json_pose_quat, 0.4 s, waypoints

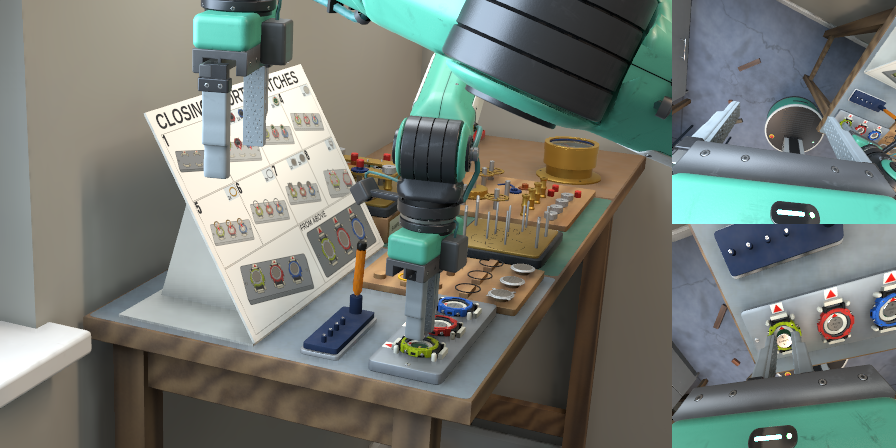R 482 -54 47, 0 0 -100, -30 -95 0, 19. L 629 217 309, 0 0 -100, 0 -100 0, 110. Base. Camera 373 1141 545, 17 -94 -30, -98 -19 4
{"right": {"position": [0.482, -0.054, 0.047], "rotation": [0.001, 0.989, -0.150, 0.002], "gripper": 0.019}, "left": {"position": [0.629, 0.217, 0.309], "rotation": [0.000, 1.000, 0.000, -0.001], "gripper": 0.110}, "base": [0.000, 0.000, 0.000]}

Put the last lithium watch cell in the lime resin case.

{"right": {"position": [0.481, -0.054, 0.044], "gripper": 0.017}, "left": {"position": [0.629, 0.218, 0.309], "rotation": [0.000, 1.000, 0.000, 0.000]}}
